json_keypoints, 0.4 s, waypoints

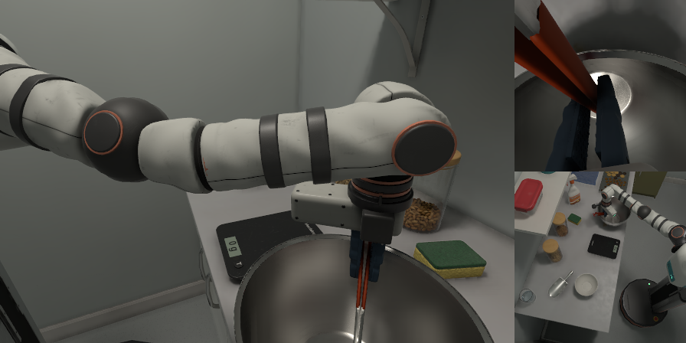R 439 -538 110, 5 -2 -100, 54 -84 4, 11. Camera 159 -681 390, 52 74 -42, 81 -59 -3
{"arm": {"points": [433.3, -536.5, 230.1, 430.3, -525.2, 109.6, 447.4, -551.6, 110.8]}}

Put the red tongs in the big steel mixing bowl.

{"arm": {"points": [432.6, -541.2, 228.1, 422.4, -518.3, 107.2, 453.8, -567.3, 109.3]}}
